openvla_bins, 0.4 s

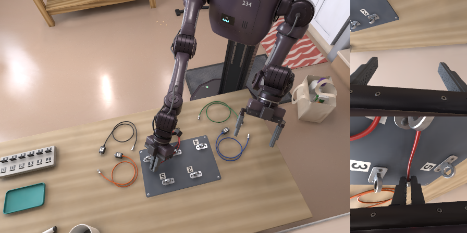R -83 202 916, -25 89 39, 73 44 -53, 8. L 263 71 770, -26 93 28, 95 29 -9, 110. Camera 908, -5 -52 -85

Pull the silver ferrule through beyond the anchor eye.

130 129 131 132 126 129 0 128 128 128 128 128 128 255
